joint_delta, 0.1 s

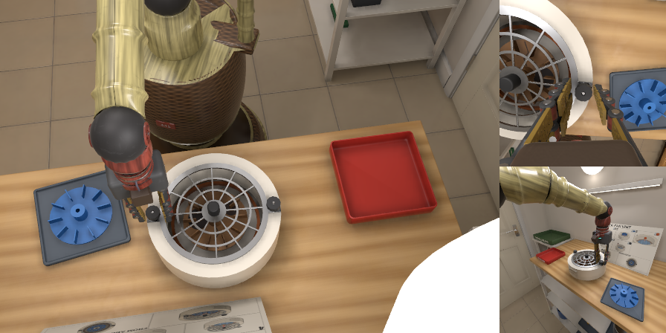R joints -17 12 21 75 0 72 -13, 616 179 116, 0 0 -100, 49 -87 0, 36. Torso joints 26. Camera 942 459 1025, -45 -12 -88, -25 97 0

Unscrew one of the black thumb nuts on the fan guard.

R501500500501502500788500
